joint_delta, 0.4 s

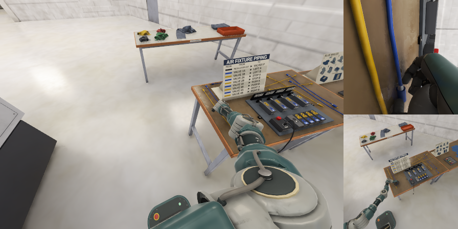R joints 42 46 -55 28 20 -82 62, 365 -658 861, -71 -12 -70, 13 -99 3, 15, tips 16 26 106, 17 68 108, 6 43 74, -10 40 66, -21 39 60. Torso joints 845. Base. Head -23 50. Camera 123 -34 1562, 59 -24 -77, -39 -92 0

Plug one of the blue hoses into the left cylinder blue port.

R500496499493499505500492t502504501i501493500m500500500l500500500 B500500500 E500499
